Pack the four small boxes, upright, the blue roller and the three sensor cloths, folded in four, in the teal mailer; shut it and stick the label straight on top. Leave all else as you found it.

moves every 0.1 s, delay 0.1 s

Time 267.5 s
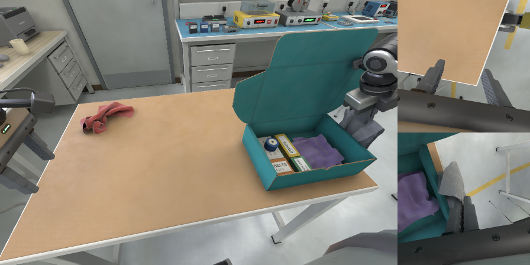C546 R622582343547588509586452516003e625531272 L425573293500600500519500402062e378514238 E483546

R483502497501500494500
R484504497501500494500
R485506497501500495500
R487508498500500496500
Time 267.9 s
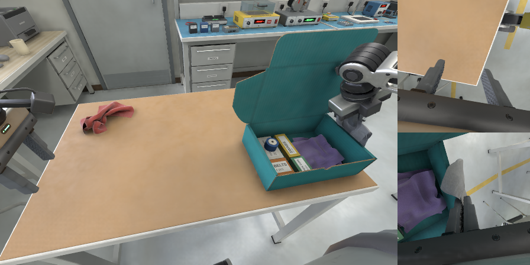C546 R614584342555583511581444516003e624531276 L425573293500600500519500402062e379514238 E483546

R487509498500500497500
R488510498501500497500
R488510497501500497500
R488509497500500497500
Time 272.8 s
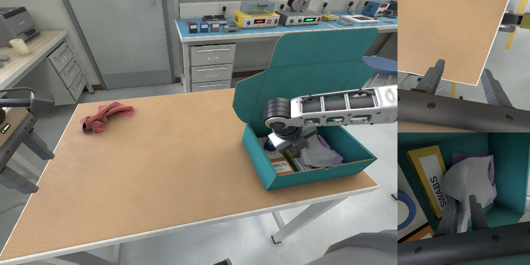C546 R584606336565575513574434514020e608535301 L425573293500600500519500402062e379514238 E483546

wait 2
R499499499
R497497499
R494494499
R492493499
R491493499
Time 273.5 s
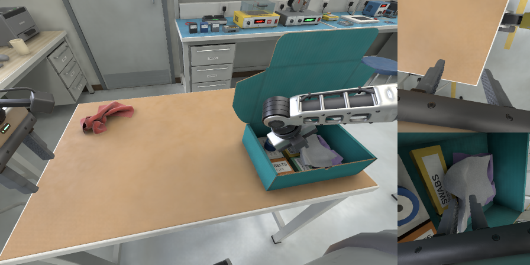C546 R582605336565575513574434514020e607535301 L425573293500600500519500402062e379514238 E483546

R491492499
R491490499
R491488498
R491488498
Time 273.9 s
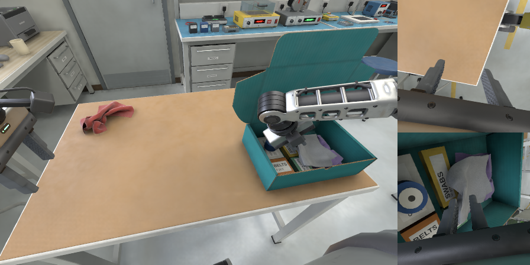C546 R579601335565575513574434514020e606534303 L425573293500600500519500402062e379514238 E483546

R492487498499500500507
R496487498498496504500
R502488498497491509507
R505488497496489511500
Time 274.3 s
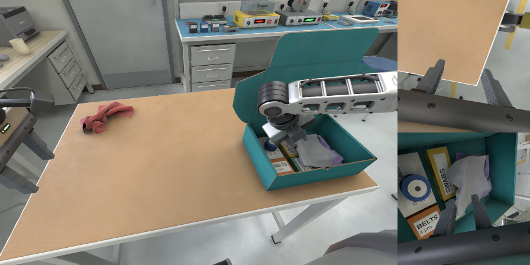C546 R576595335562577513575436517027e606533303 L425573293500600500519500402062e379514238 E483546

R506488497495488512507
R505488497494488512500
R505488496495488512507
R505488496495488513500
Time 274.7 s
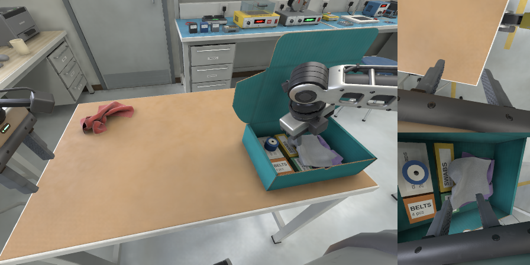C546 R578590333545588517580452535041e616530291 L425573293500600500519500402062e379514238 E483546

R506488496495488512505
R507489497495487510500
R507492497495485507503
R508494498495484505500
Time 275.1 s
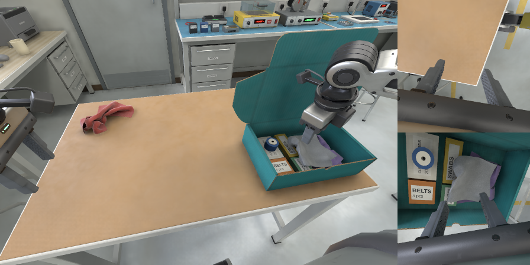C546 R581584331524596516577471556056e623531278 L425573293500600500519500402062e379514238 E483546

R509495498495484504503
R509495498495484504500
R509495497494483504503
R509495497494483503500
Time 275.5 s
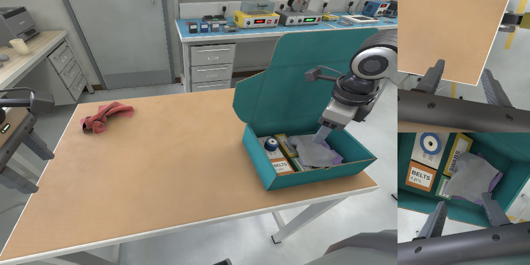C546 R584582331515598514565480574059e626531270 L425573293500600500519500402062e379514238 E483546

R509494497495484503503
R509494498495484504500
R509495498495483504504
R509495497495483503500
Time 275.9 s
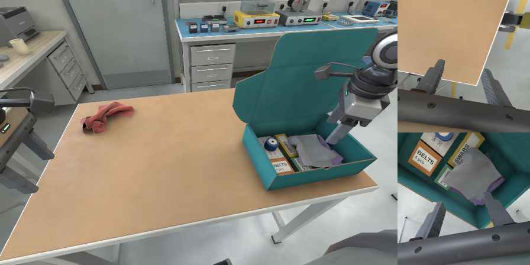C546 R589580329505600507542491591069e627532266 L425573293500600500519500402062e379514238 E483546

R509495497495484503500
R507496498496487503500
R505497498497491502500
R503498499498495501500
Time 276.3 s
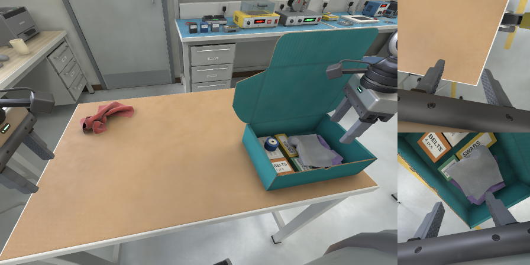C546 R592578328500600501521499598069e627532265 L425573293500600500519500402062e378514238 E483546

hold
R500500500
hold
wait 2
R496500499 L499501503501497499500
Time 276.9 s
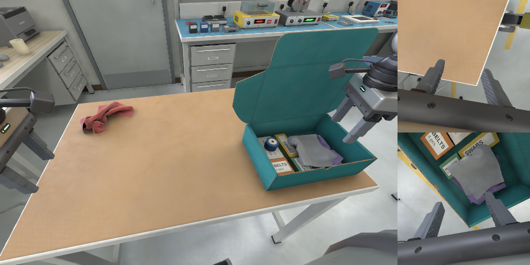C546 R593577328499600500518500598069e627532265 L425573293500600500519500402062e379514238 E483546

R491500497 L497503507502493498497
R486499496500499500500 L495505510502488497500
R482498495500498500500 L494506513503485497497
R480498494 L493506514504484496500
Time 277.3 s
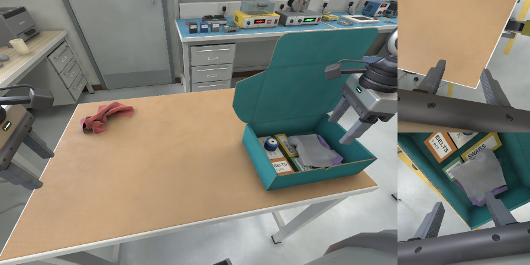C546 R590577327499600500518500598069e627532266 L424574295502600502526501403059e378515238 E483546

R480498493500499500500 L493506513504483496500
R480498493500498500500 L493506513504483496500
R481498494 L493506514504484496495e499501498
R481498494500499500500 L494507514504484496500
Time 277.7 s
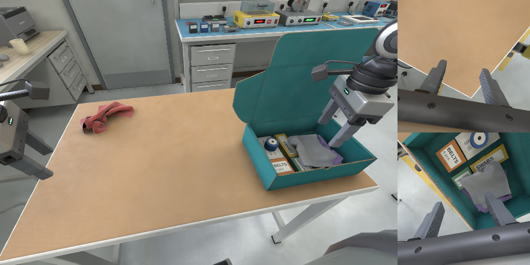C546 R582576324500600500516500599069e626531269 L421577301506599508550504413056e377517237 E483546

R480499494500499500500 L494506514504484497500
R480499494500498500500 L493506514504484497500
R481498494 L493506514504483496495
R481498494499499500500 L493506514504483496500
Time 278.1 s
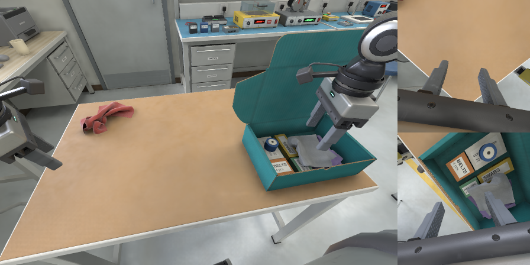C546 R572576321500600501513499599069e625530273 L418580308509598517572505431051e377519237 E483546

R481498494499498500500 L493506514504484496497
R480498494 L492506514504484496500
R480498494500499500500 L493506513504484496500
R480498494500498500500 L492506514504484497500e501500503
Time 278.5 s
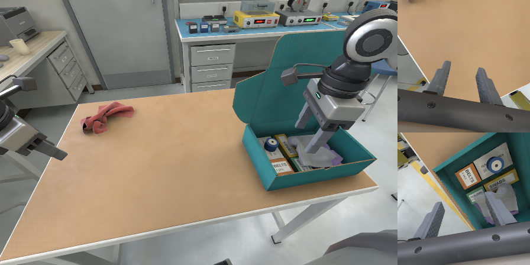C546 R563575318500600500511500599069e622529279 L415583315510596525588503452043e377521237 E483546

R480499494e493494514 L492506514504484497496e501499502
R479499494500498501500 L492507515504484497500
R477499494500496500491 L492509516504484497500
R473501494500495500500 L492511519505484499500
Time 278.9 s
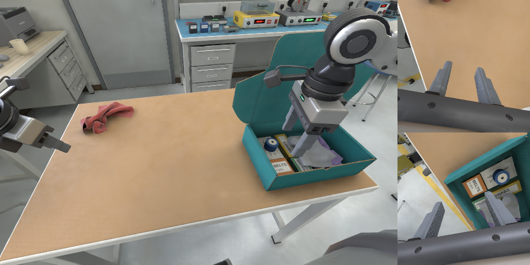C546 R554574316500600500508500600069e619527286 L411586321507594533597501475039e377521238 E483546

R469502495500494500490 L492512521506484500500
R469502494500493500500 L492513520505484500500
R469502494500493501492e477491525 L491513520505484501500
R468502494500493501500 L491513521506484501500
